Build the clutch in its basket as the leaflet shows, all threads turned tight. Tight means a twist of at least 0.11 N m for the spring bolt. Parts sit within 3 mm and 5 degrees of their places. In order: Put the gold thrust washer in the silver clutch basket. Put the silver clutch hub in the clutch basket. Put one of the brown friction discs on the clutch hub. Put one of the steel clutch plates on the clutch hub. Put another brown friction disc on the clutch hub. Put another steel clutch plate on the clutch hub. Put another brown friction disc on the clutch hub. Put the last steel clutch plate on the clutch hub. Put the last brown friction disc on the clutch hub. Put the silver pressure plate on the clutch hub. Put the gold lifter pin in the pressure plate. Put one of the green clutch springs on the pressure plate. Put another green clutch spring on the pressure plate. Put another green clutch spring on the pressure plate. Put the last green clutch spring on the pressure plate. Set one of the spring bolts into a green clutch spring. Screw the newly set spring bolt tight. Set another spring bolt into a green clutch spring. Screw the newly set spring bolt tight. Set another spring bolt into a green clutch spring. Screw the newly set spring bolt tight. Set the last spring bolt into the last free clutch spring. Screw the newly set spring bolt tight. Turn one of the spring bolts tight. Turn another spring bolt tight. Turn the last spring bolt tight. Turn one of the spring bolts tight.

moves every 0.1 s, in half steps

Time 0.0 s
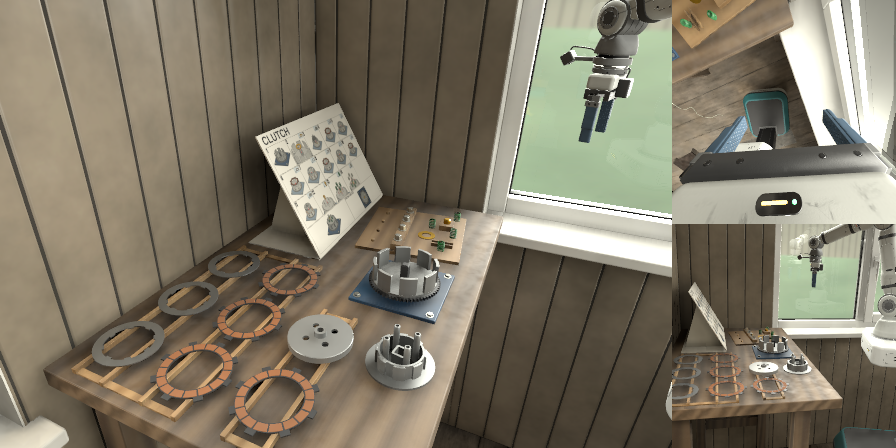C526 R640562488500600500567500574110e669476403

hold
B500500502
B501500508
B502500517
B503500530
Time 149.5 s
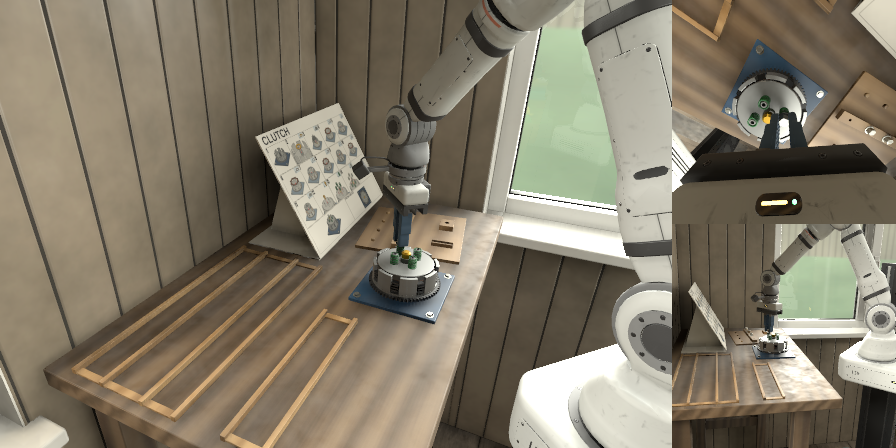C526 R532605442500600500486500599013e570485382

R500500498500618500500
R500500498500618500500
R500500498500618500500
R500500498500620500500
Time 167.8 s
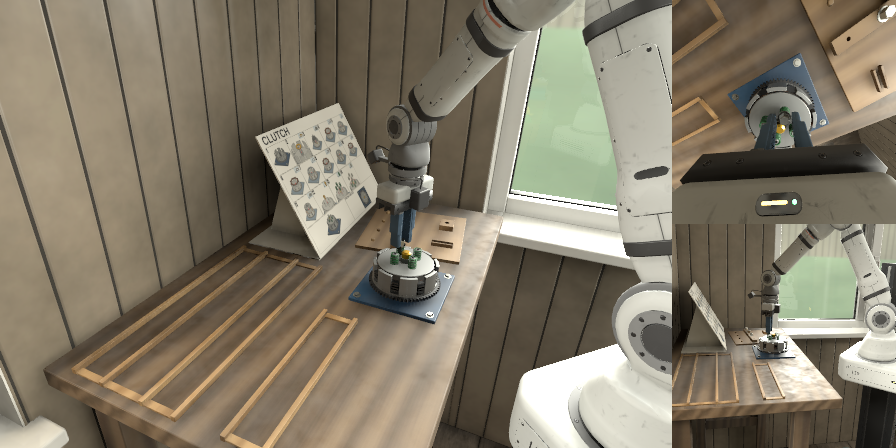C526 R532605442500600500567500574022e570485382

R500500500500380498500
R500500500500380500500
R500500500500380500500
R500500500500382500500
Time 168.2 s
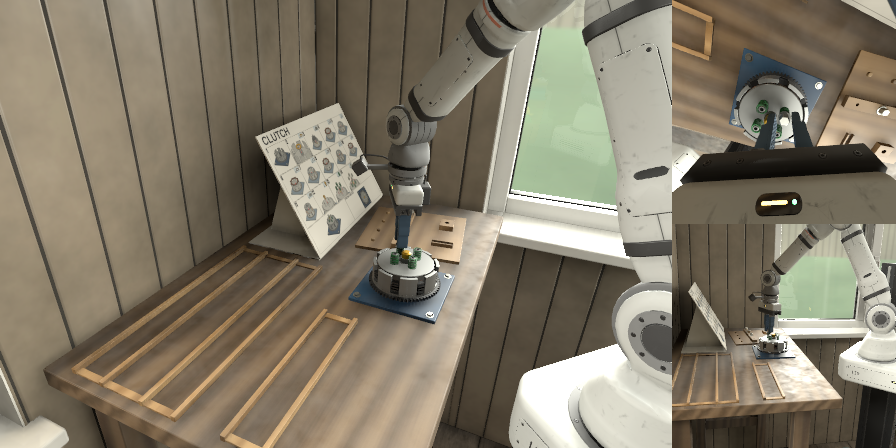C526 R532605442500600500489500599022e570485382

R500500500500382498500
R500500500500382498500
R500500500500384500500
R500500500500402500500
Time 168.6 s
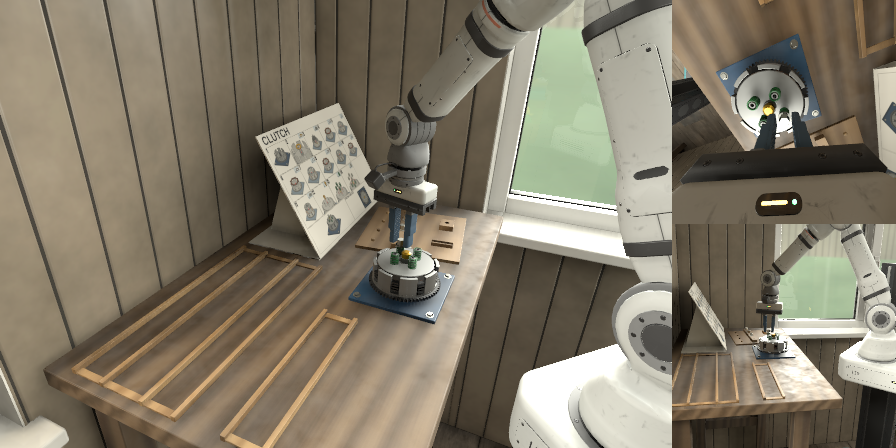C526 R532605442500600500426500567022e570485382

R500500500500428500500
R500500500500460500500
hold
R500498500500498500500
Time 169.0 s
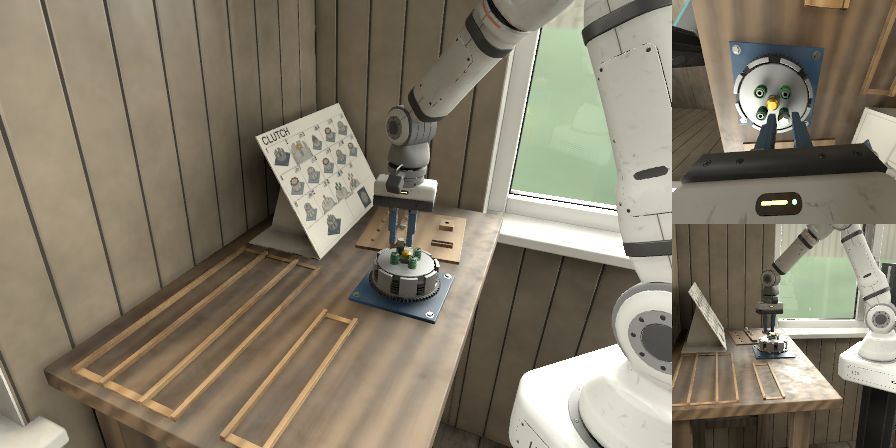C526 R532605442500600500404500529022e570485382

R500498500500500500479
hold
hold
hold
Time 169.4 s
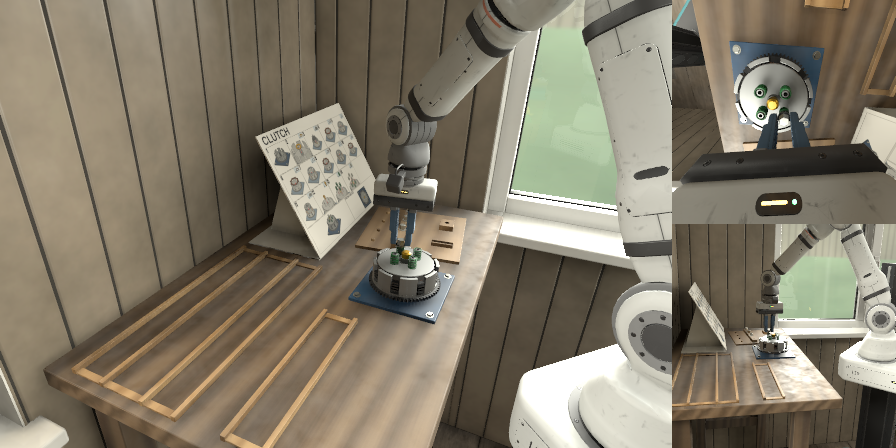C526 R532605442500600500404500529014e570485382

hold
hold
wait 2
R500500500500546500500
R500500500500594500500
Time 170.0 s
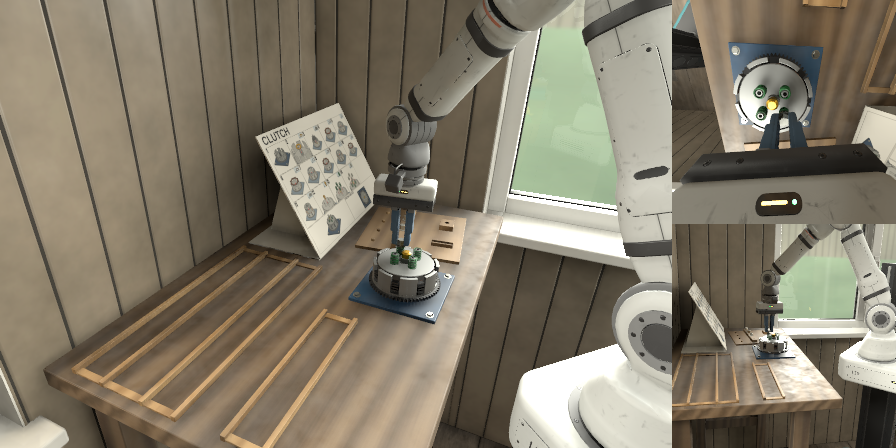C526 R532605442500600500408500538013e570485382

R500500500500618500500
R500500500500618500500
R500500500500618500500
R500500500500618500500
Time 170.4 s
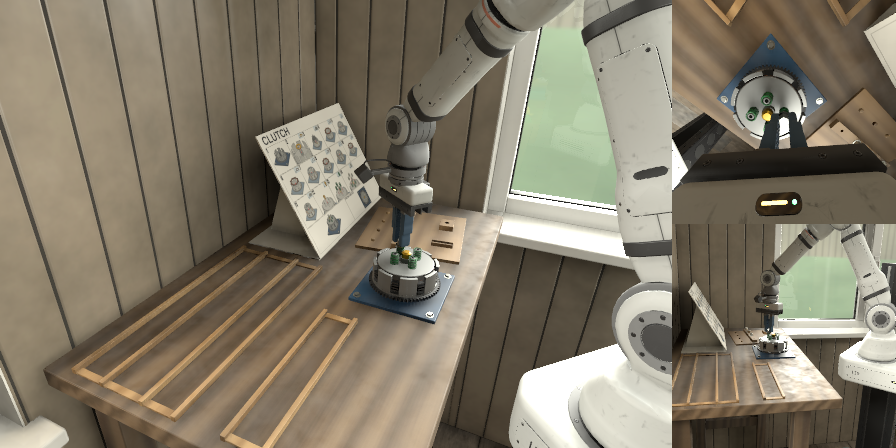C526 R532605442500600500466500594013e570485382

R500500498500620500500
R500500498500620502500
R500500498500618502500
R500500498500618500500
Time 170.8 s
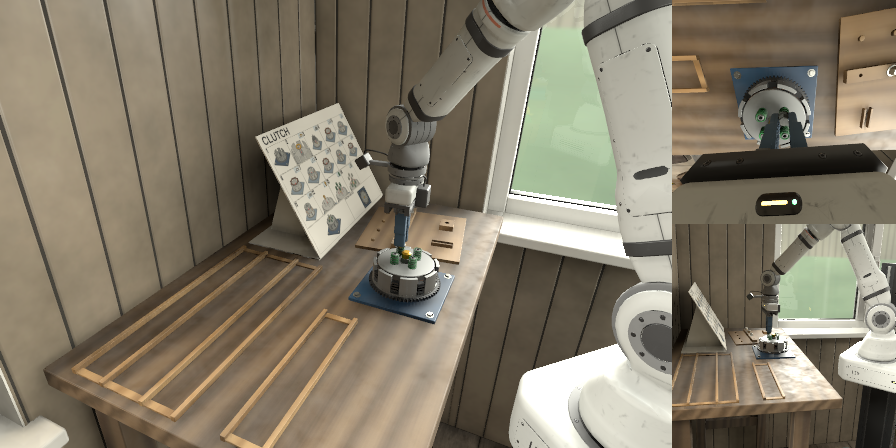C526 R532605442500600500547500588013e570485382

R500500498500620500500
R500500498500620500500
R500500498500618502500
R500502498500618500500
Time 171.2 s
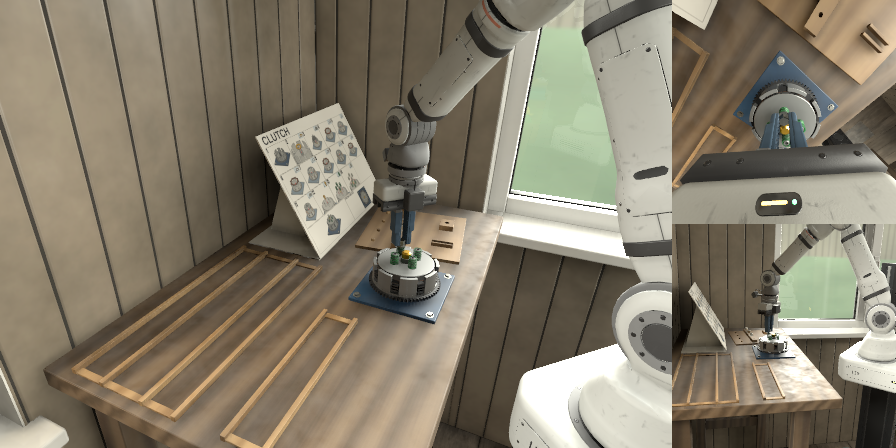C526 R532605442500600500597500524013e570485382

R500502498500620500500
R500500498500620500500
R500500498500618502500
R500500498500618502500
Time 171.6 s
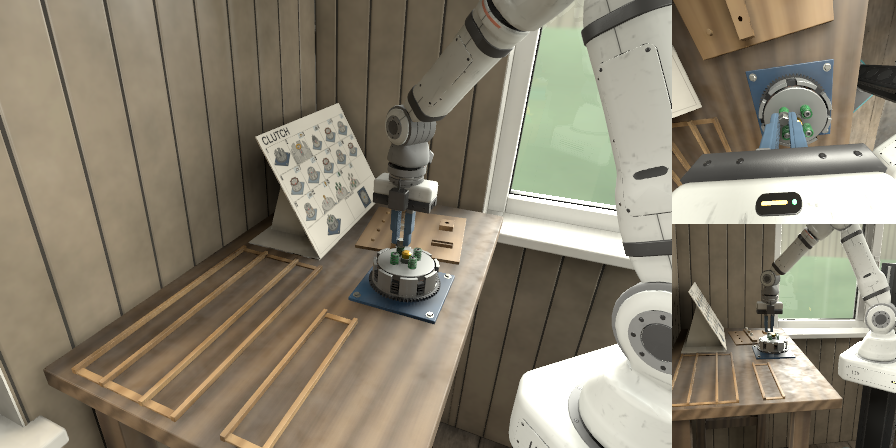C526 R532605442500600500583500444013e570485382

R500500498500620500500
R498500500500620500500
R498500500500618500500
R500500500500618500500
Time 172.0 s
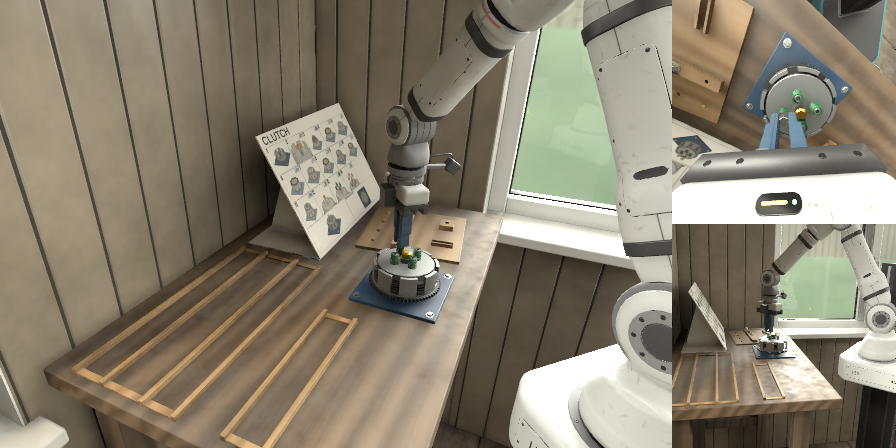C526 R532605442501600500515500401013e570485382

R500500500502620500500
R500500500502616500500
R500500500502596500500
R500500500500572500510
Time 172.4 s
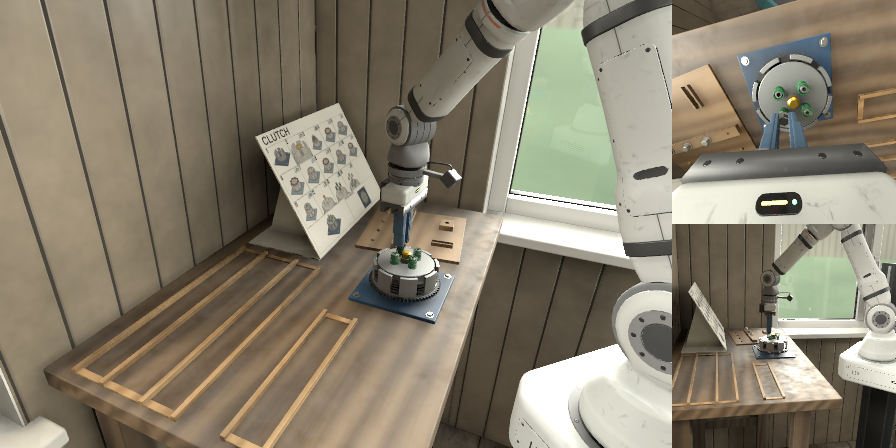C526 R532605442500600500446500416013e570485382

R500500500500542500509
hold
hold
hold
hold
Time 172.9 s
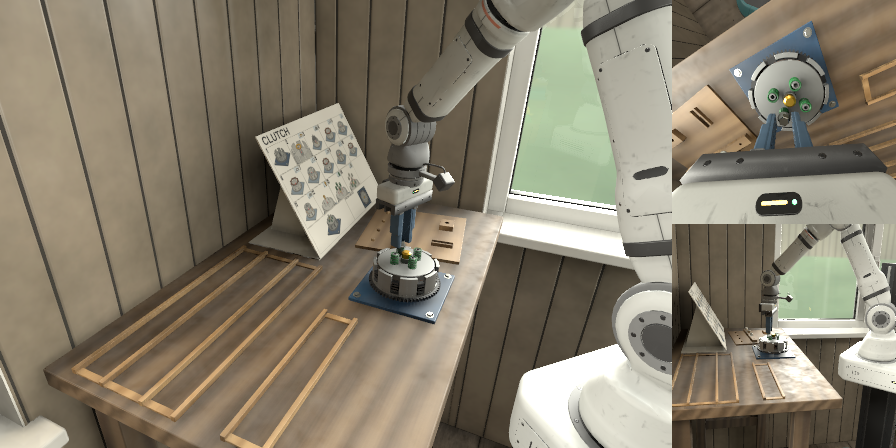C526 R532605442501600500427500432022e570485382

R500500500500456500500
R500500500500412500500
R500500500500388500500
R500500500500388500500
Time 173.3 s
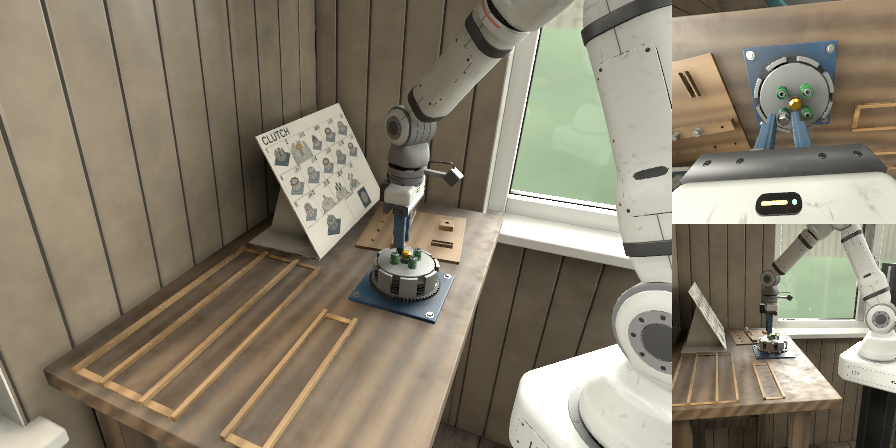C526 R532605442500600500467500405022e570485382

R500500500500388500500
R500500500500386500500
R500500500500386500500
R500500500500388500500
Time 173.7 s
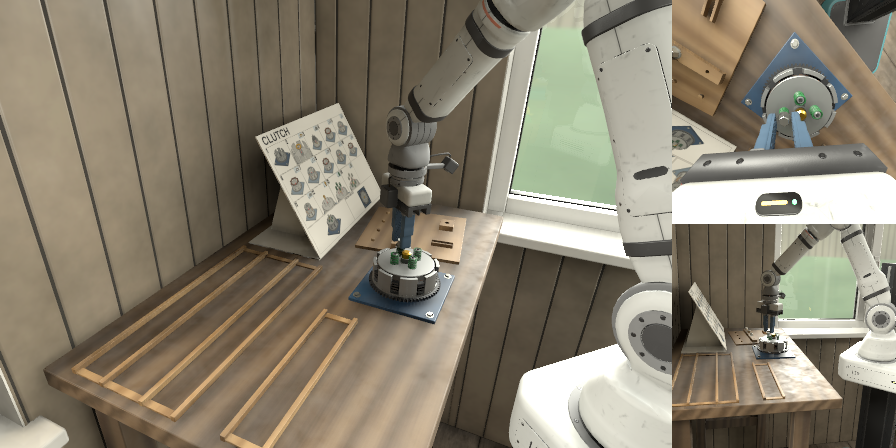C526 R532605442500600500545500411022e570485382

R500498500500388500500
R500498500500388498500
R500500500500386498500
R500500498498386498500
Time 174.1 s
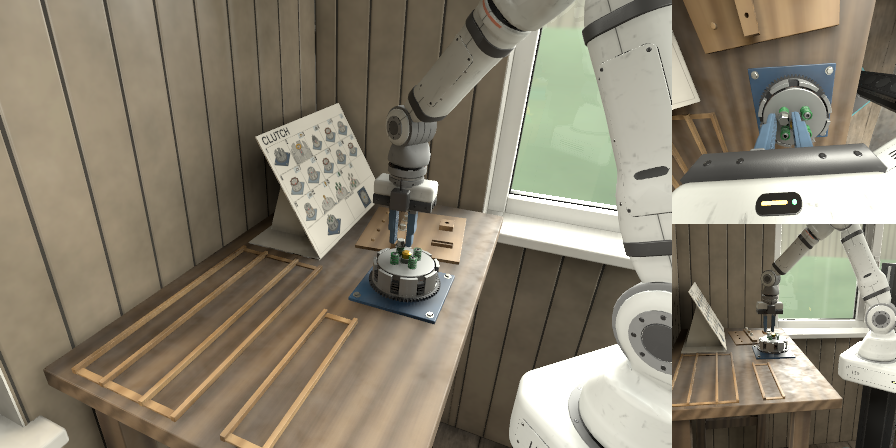C526 R532605442500600500595500469022e570485382

R500500500498388500500
R500500500500388500500
R500500500500388500500
R500500500500386500500
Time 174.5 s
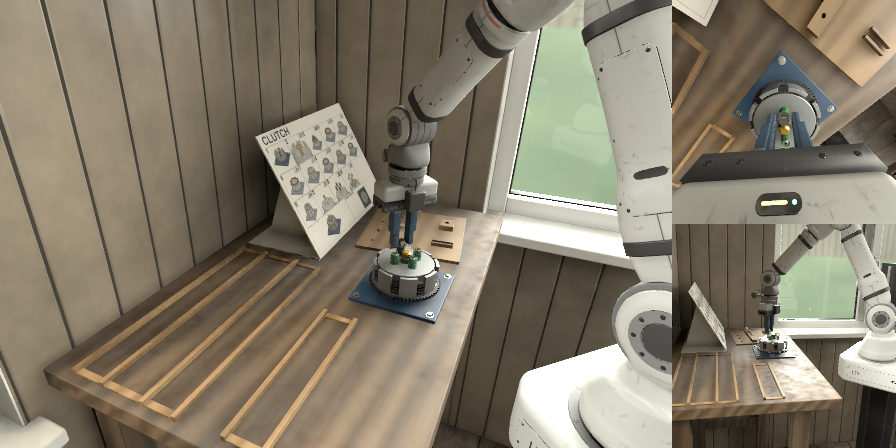C526 R532605442500600500589500546022e570485382

R500500500500386500500
R500500500500388500500
R500500500500388498500
R500500500500390498500
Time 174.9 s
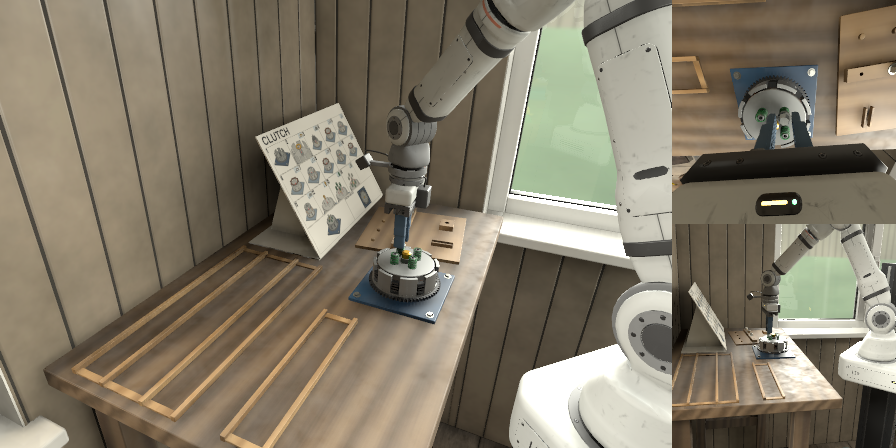C526 R532605442500600500529500596022e570485382

R500500500500406500500
R500498500500430500500
R500498500500460500500
hold
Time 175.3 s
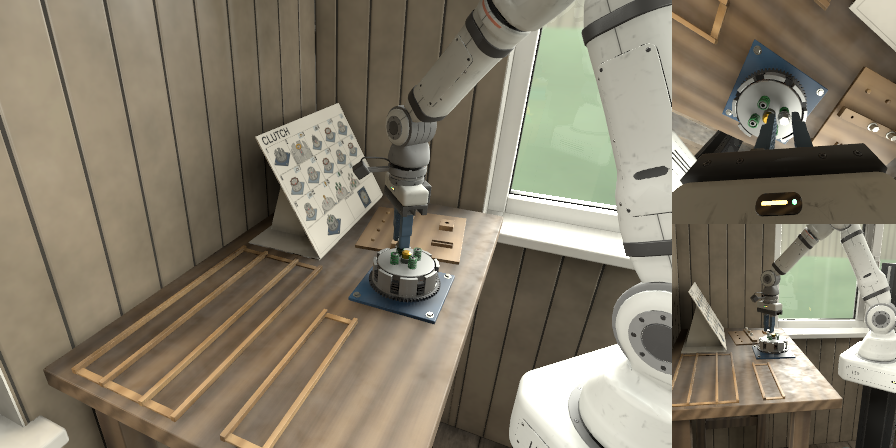C526 R532605442500600500478500598022e570485382

hold
R500500500500500500493
hold
hold
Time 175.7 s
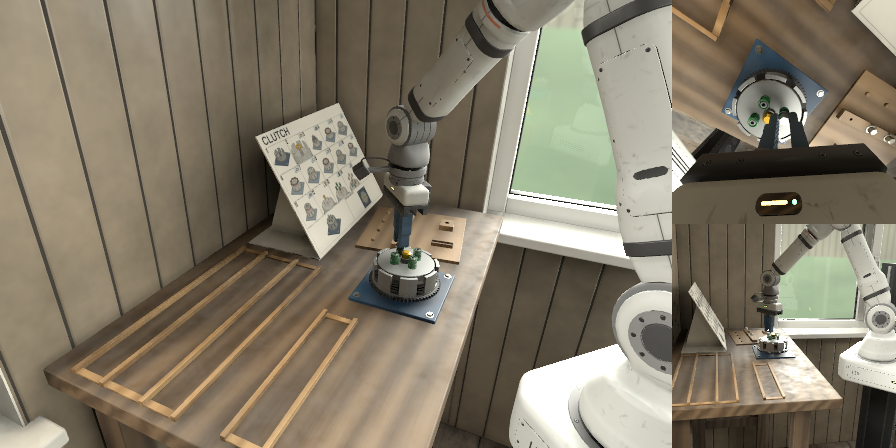C526 R532605442500600500477500597015e570485382

hold
R500502500
R500506500
R500512500500500500486
R500510500
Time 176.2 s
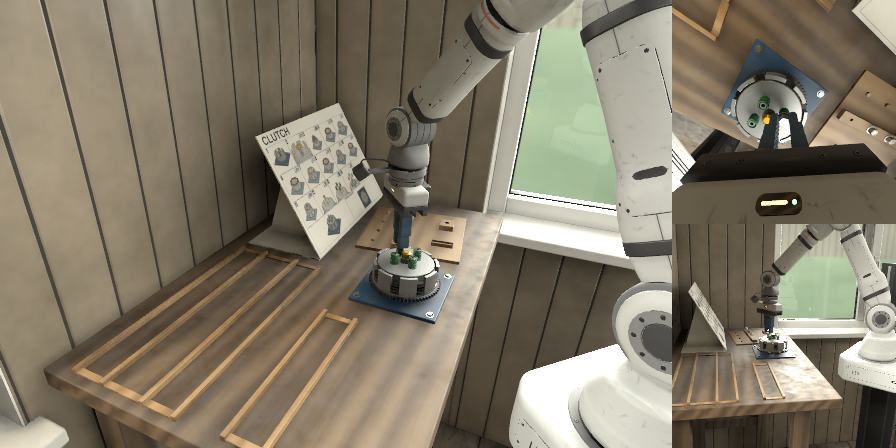C526 R532605442500600500477500597015e570485382

hold
hold
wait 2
R500518498
R500526498500508500500
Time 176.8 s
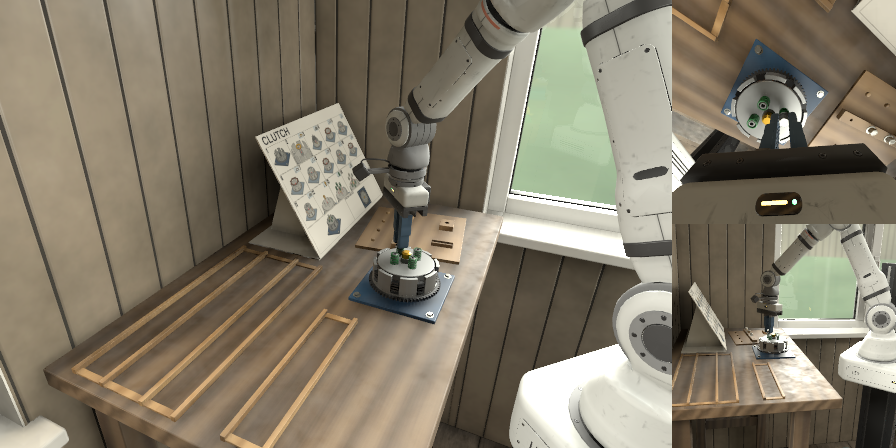C526 R532605442500600500477500597013e570485382

R500528498500548500500
R500528498498590500500
R500528498498614500500
R500528498498620500500
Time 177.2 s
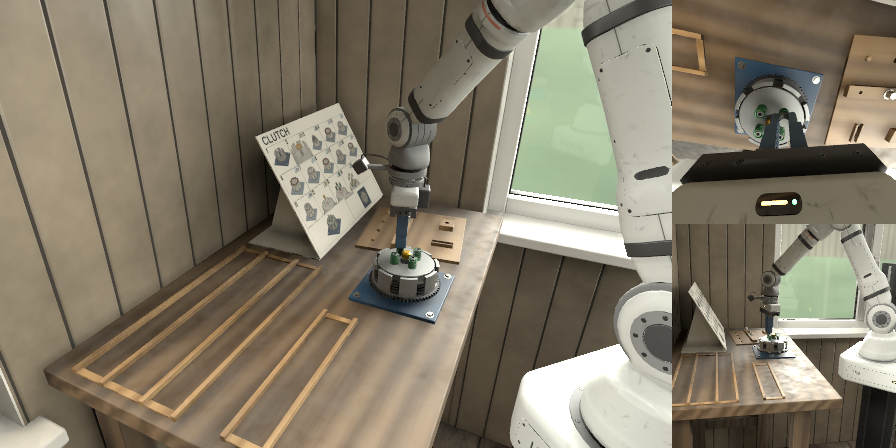C526 R532606442500600501527499596013e570485383

R500528498498620500500
R500528498498620500500
R500528498498620500500
R500528498498620500500
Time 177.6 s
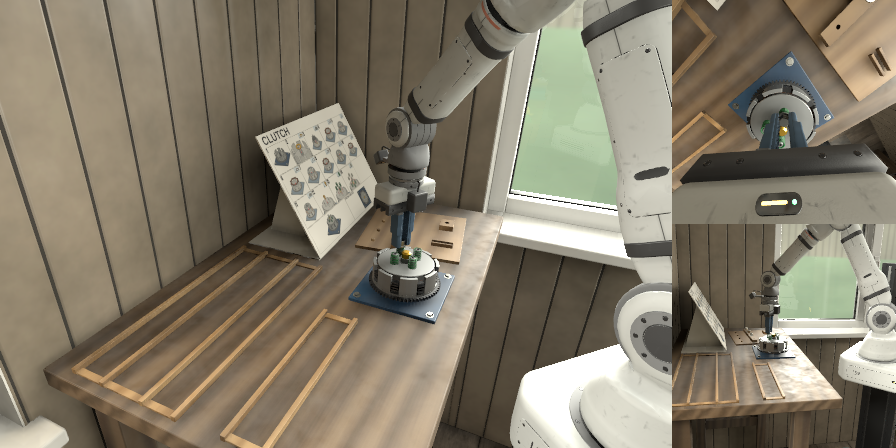C526 R532606442500600501585500553013e570485383

R500528498498620500500
R500528498500620500500
R500528498500620502500
R500528498500622502500
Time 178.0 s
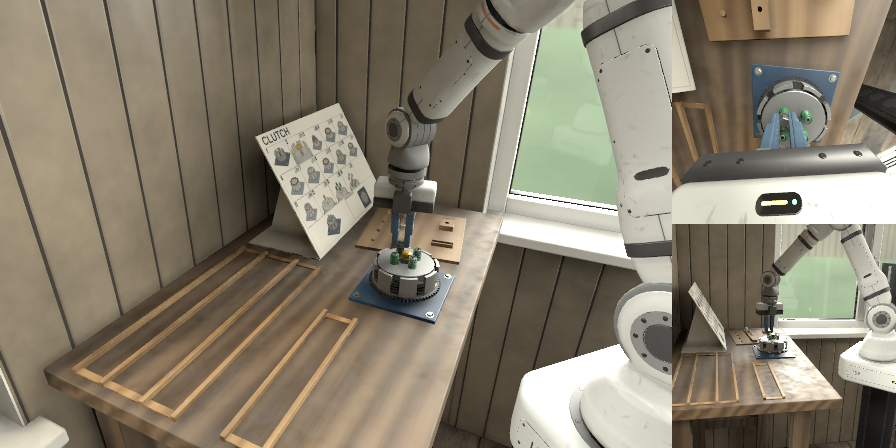C526 R532606442500600501596500473013e570485383

R500528498498622502500
R498528498498620500500
R498528498498620500500
R498528498500622502500
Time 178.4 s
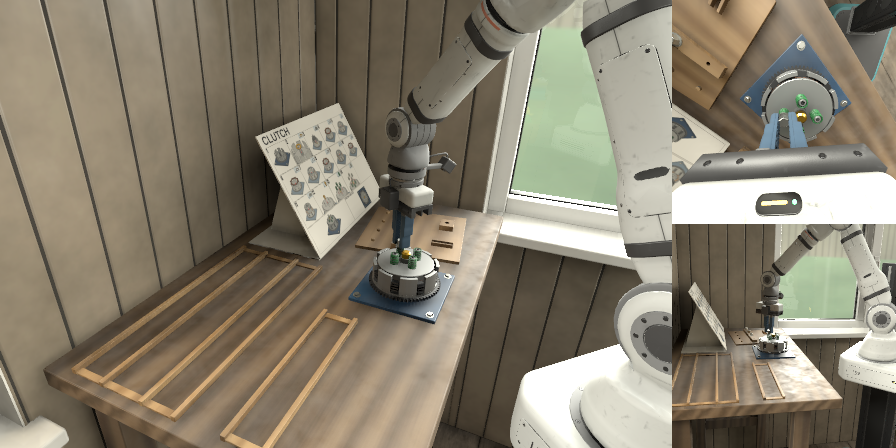C526 R532606442500600500545500411013e570485383

R498528498500622502500
R498528498500618500500
R498528498498598500500
R498528498498570500500
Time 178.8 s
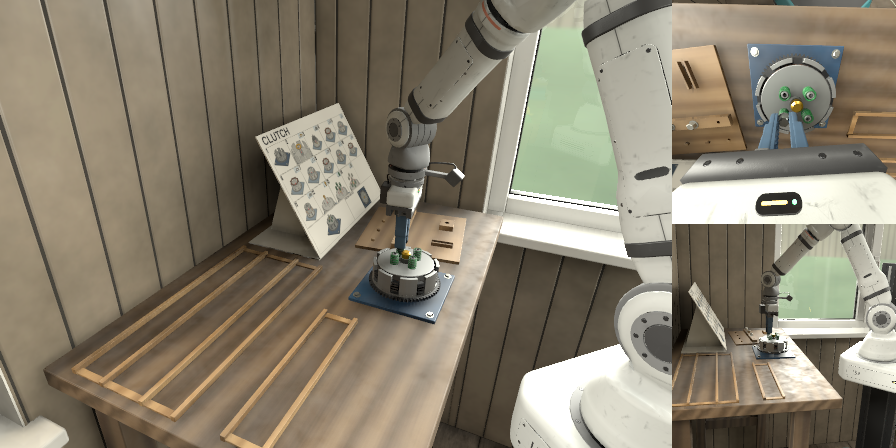C526 R532606442500600500461500408014e570485383

R498530500500538500500
R498530500500516500500
hold
hold
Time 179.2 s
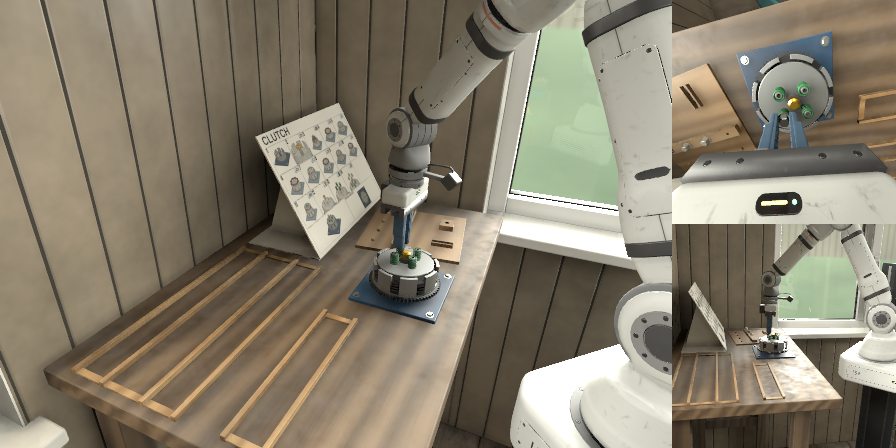C526 R532606442500600501447500415014e570485383

R498514498
R498500498498502500510
R498498498
hold
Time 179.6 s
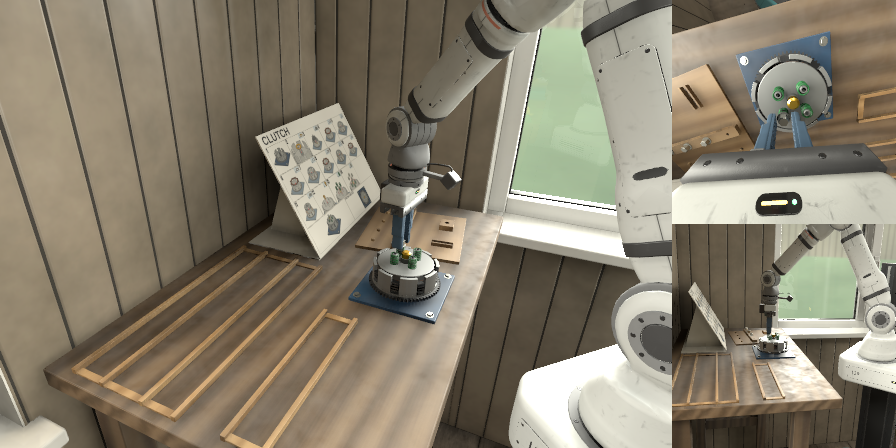C526 R532605442500600500446500416024e570485382

R500500500
hold
R500500500500500500493
hold
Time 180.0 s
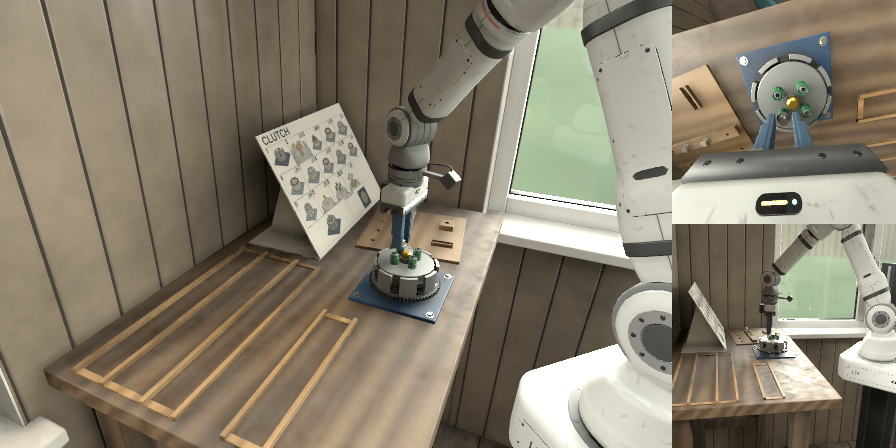C526 R532605442500600500446500416018e570485382

hold
R500500500
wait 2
R501472504500496500500
R502450511500486500500
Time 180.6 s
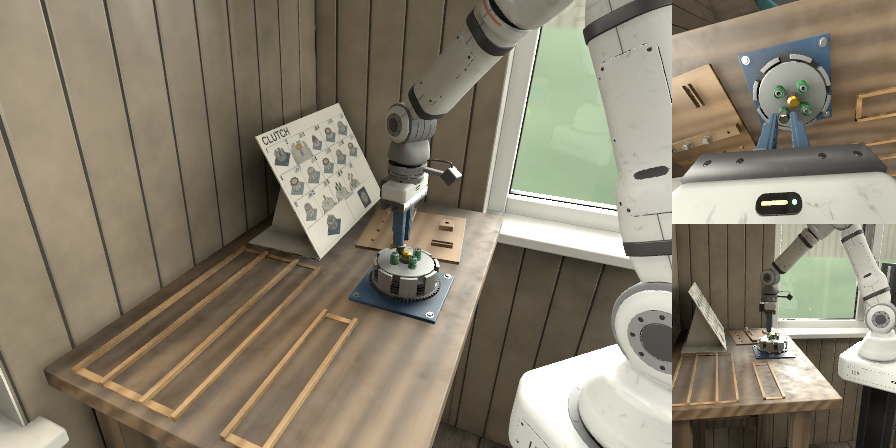C526 R532602442500600500448500415017e571484381

R507450536500454500500
R511474561500420498503
R513498580500398498500
R513512580500394500500
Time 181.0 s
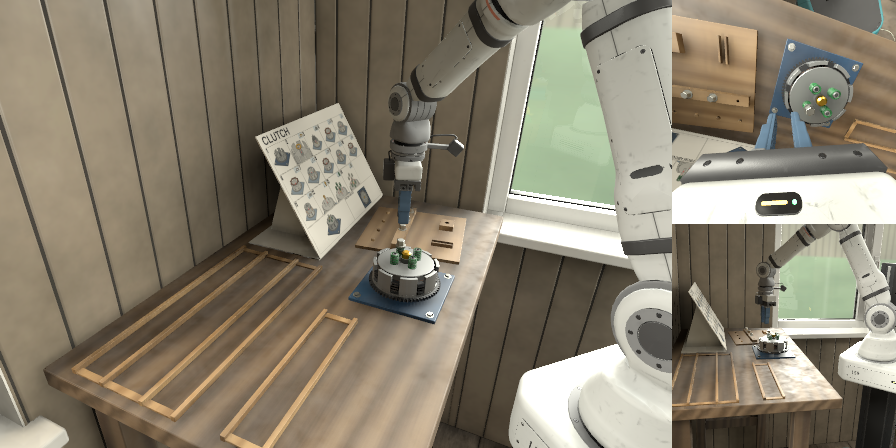C526 R534597453500600500492500400020e572486385

R516518578500394500500
R513520580500394500500
R513520580500392500500
R514518578500392500500
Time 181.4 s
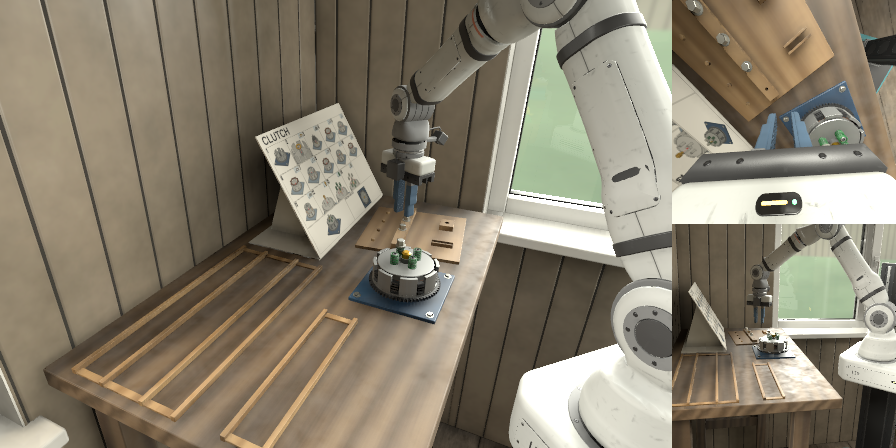C526 R537601471500600499569500428020e570493397

R516518578502394500503
R513520580502394500500
R513526580500394498500
R512538576500398498500
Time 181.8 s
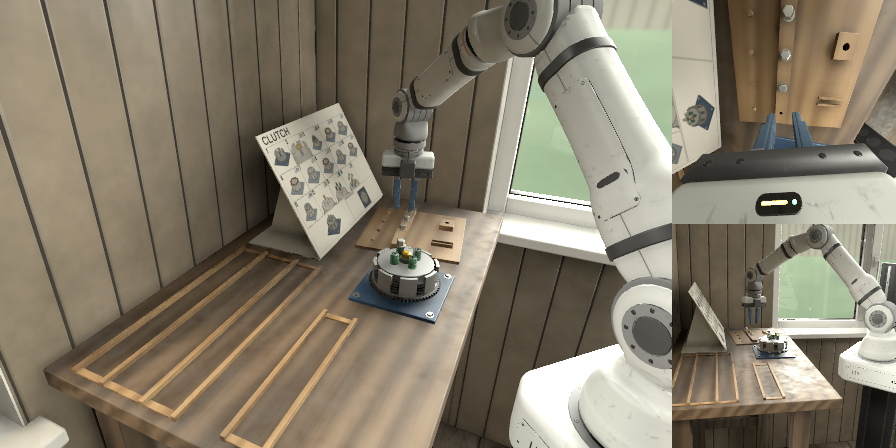C526 R540606487500600499600500494023e570502408

R510554553500428500500
R507564528502460500500
R502548509502484500500
R500522502
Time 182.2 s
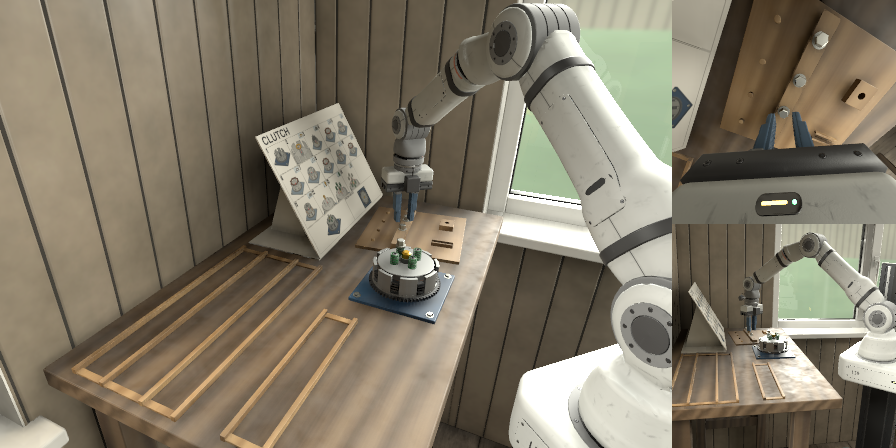C526 R541617492500600500598500520023e569510416

R500504500
hold
hold
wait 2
R498512500
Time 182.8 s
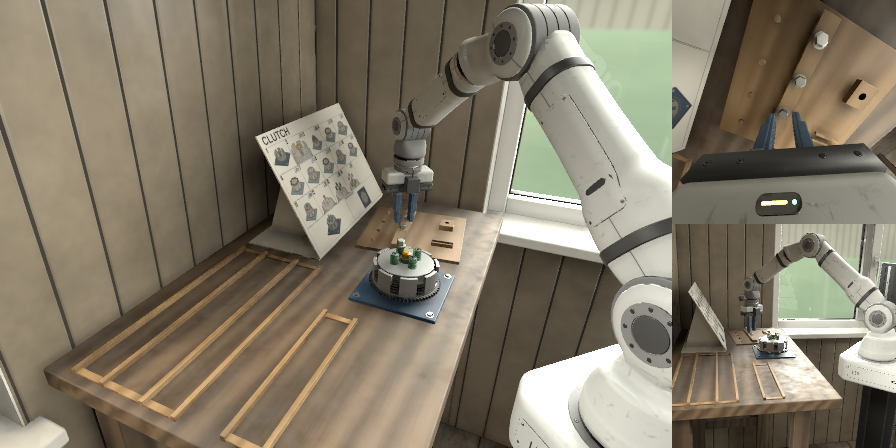C526 R541617492500600500598500520023e569511416

R498522502
R500526500
R500522500
R500512500
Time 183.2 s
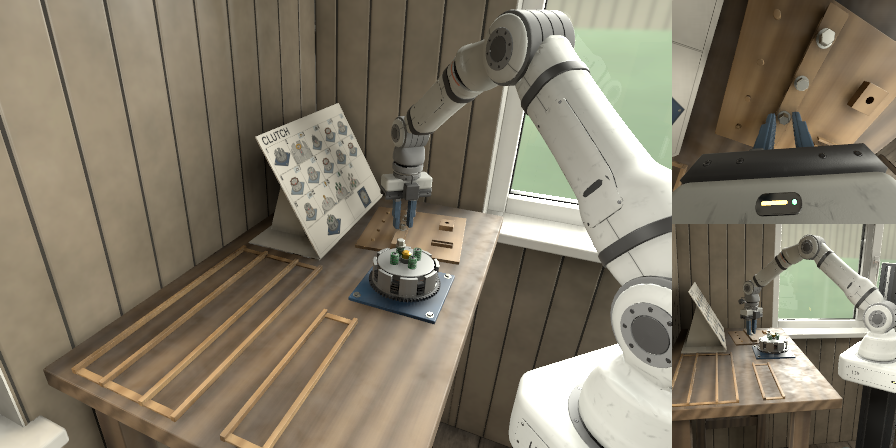C526 R541621492500600500598500520023e568513418

hold
hold
R500500498500502500477
hold
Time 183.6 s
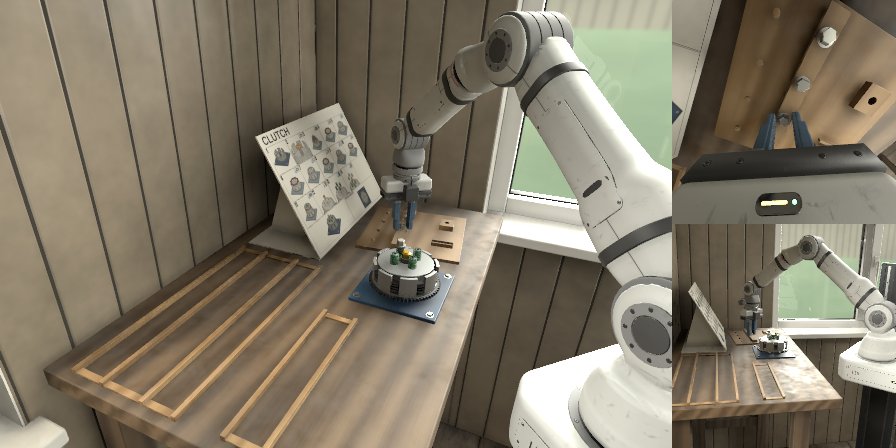C526 R541622492500600500598500520023e568513418

R500500500500500500500
hold
hold
hold
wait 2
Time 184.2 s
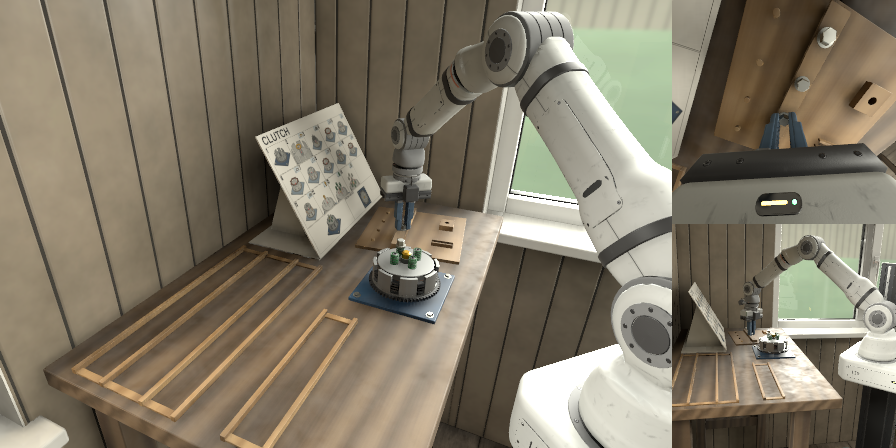C526 R541622492500600500598500520013e568513418

R500474498500498500500
R500448492500488500500
R497434473500458500500
R495440450500428500500
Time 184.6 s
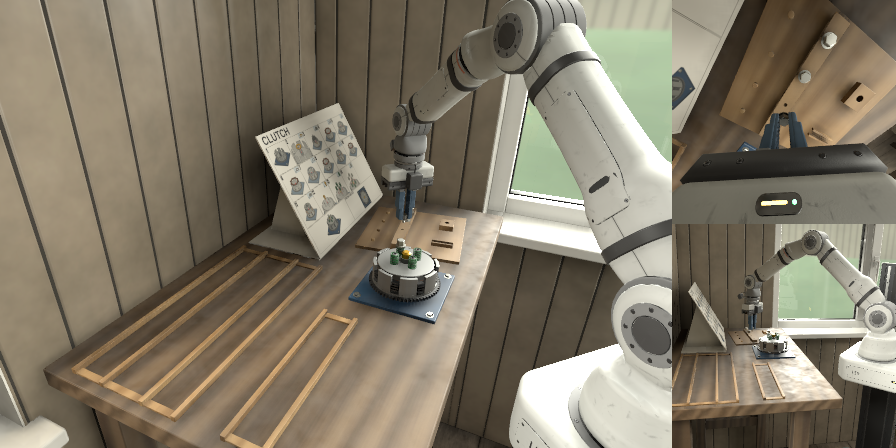C526 R541612489500600500592500538013e569508414

R493452438500408498500
R494464434500402498500
R496474434498400500500
R496476436498400500500
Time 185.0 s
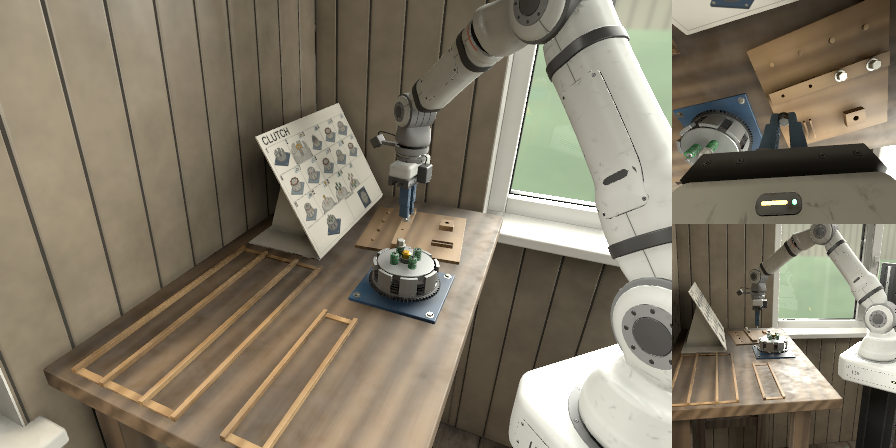C526 R540606477500600500555500584013e570498403

R494474434498400500500
R494474434500400498500
R494476434500400500500
R494476434500398500500
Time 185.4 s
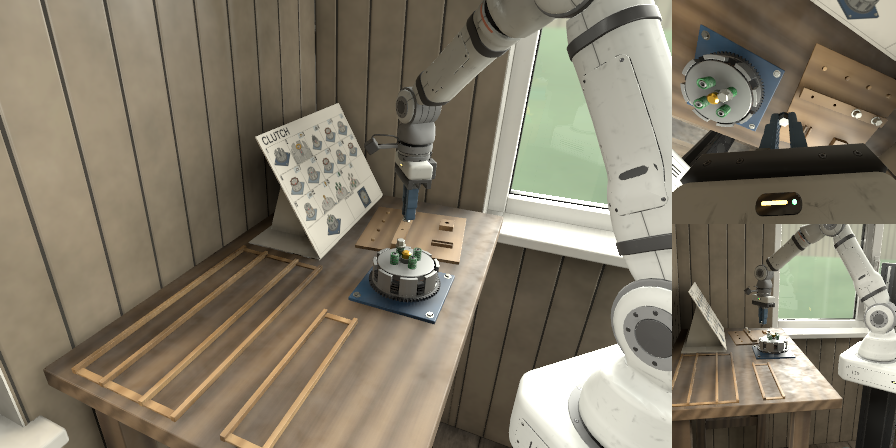C526 R539600462500600500479500598013e572490393

R494474434498398500500
R494474434500400498500
R494474434500400500500
R496476434500400500500
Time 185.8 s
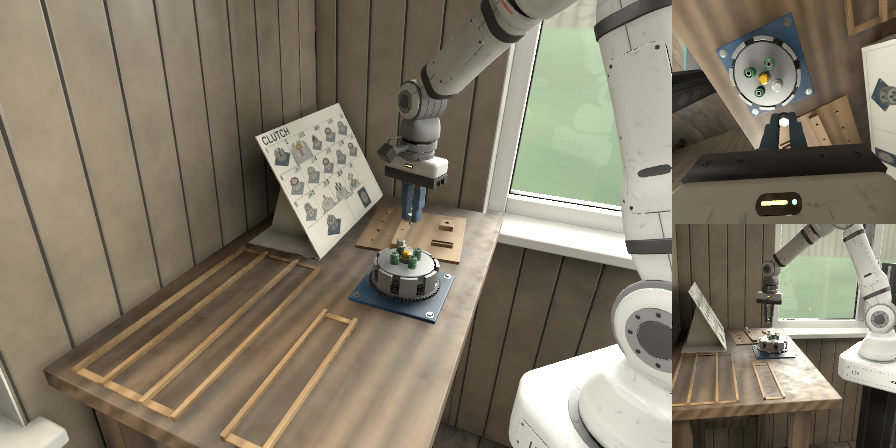C526 R538596450500600501426500567013e574484382

R496476436498400500500
R494476436498400498500
R494480436500398500500
R495490438500404500500
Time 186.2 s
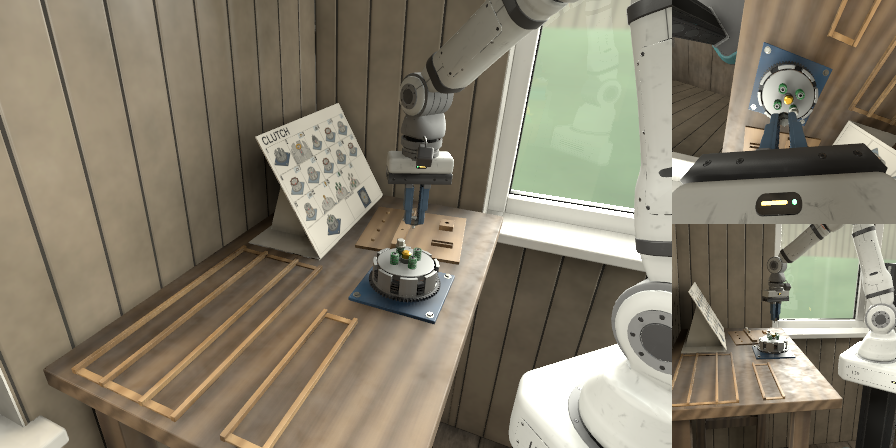C526 R537591435500600501400500493013e577479371

R497518453500426500500
R497542471498454500500
R498540487498478500500
R499520496
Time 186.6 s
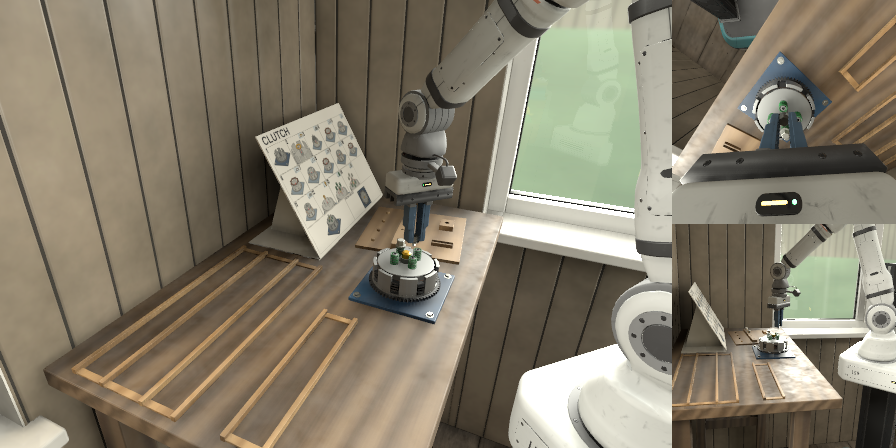C526 R536597430500600500406500465013e577479370

hold
hold
hold
hold
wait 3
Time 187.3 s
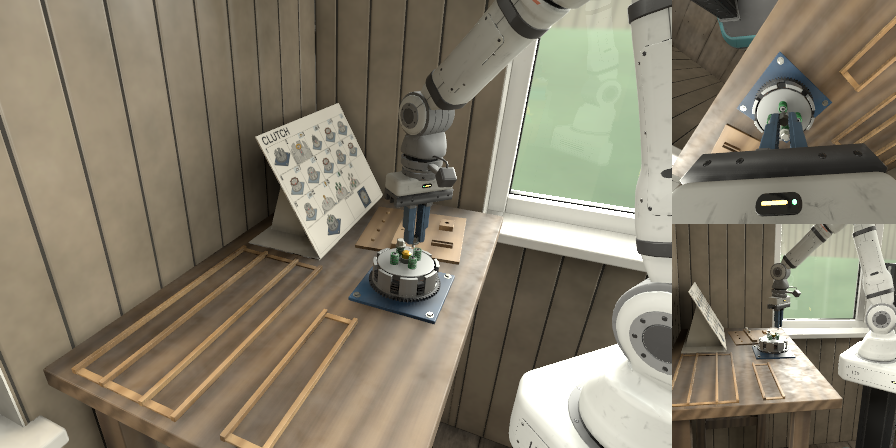C526 R536597430500600500406500465013e577479370

R502514500
R502528500
R502528502
R500518500
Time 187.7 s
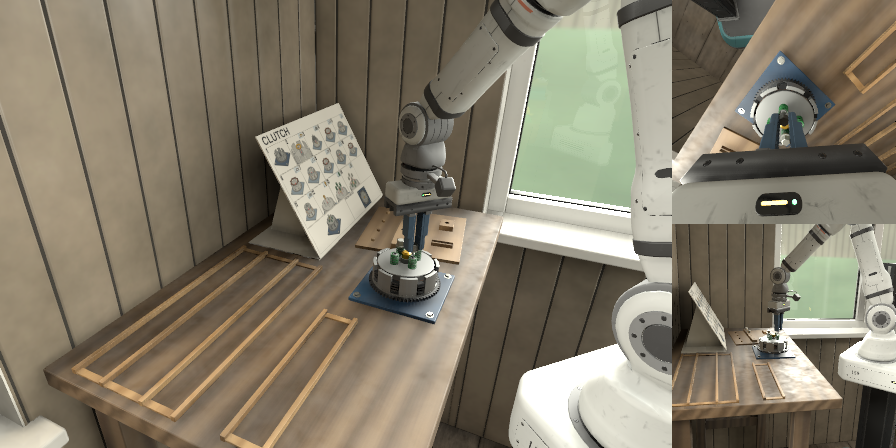C526 R536601430500600500406500465013e575480372

R500512500
R500512500
R500508500
hold
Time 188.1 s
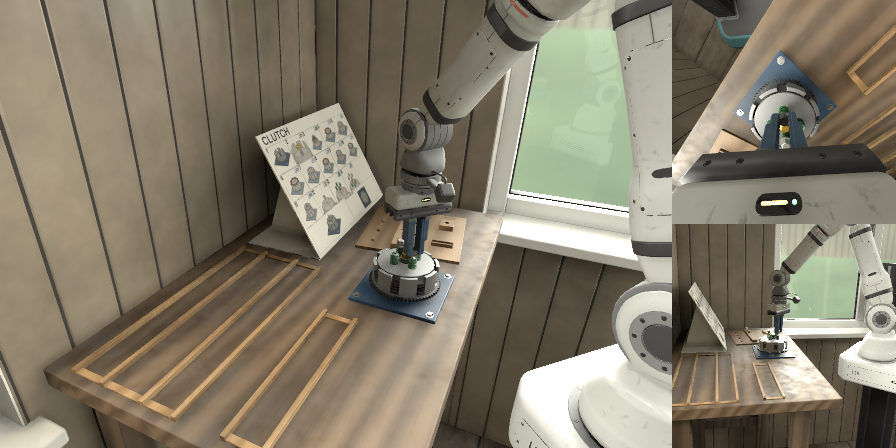C526 R536604430500600500406500465013e574480373

hold
hold
R500504500
R500506500
R500506500
